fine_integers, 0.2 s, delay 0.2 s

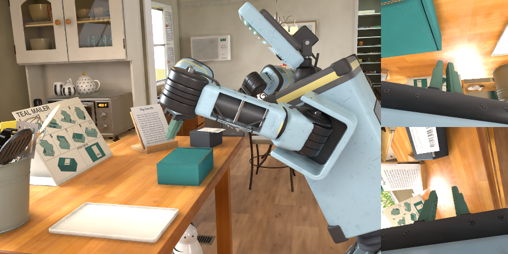R 501 -301 1062, 68 -6 -73, -73 2 -68, 30. L 514 149 1090, 49 1 -87, 19 97 12, 8. Base. Camera -120 1285 1365, 44 -88 -19, -90 -43 -5
50135,-30142,106186,-17625,18392,-7551,2959,51430,14865,109028,2969,26182,974,833,0,0,0

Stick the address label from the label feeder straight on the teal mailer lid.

50585,-39389,107052,-15576,17553,-9269,2958,52812,10693,108701,7158,26561,860,916,-3,0,0
